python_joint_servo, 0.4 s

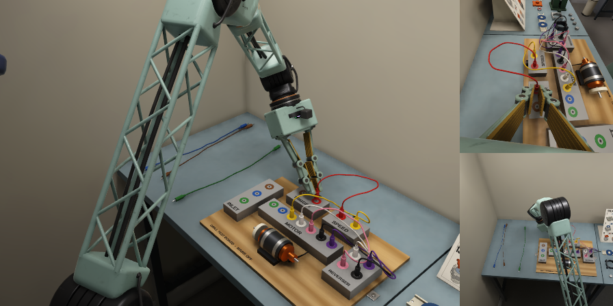R joints 67 38 101 -32 65 144, 146 -688 87, -56 8 -82, 18 98 -2, 11. Torso joints 28. Camera -551 133 897, 67 -51 -55, -62 -78 -4
arm.servo_j([1.168, 0.664, 1.759, -0.564, 1.134, 2.509])
arm.gripper.move(0.011)
torso.move(0.028)

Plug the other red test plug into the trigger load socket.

arm.servo_j([1.169, 0.670, 1.765, -0.565, 1.118, 2.515])
arm.gripper.move(0.000)
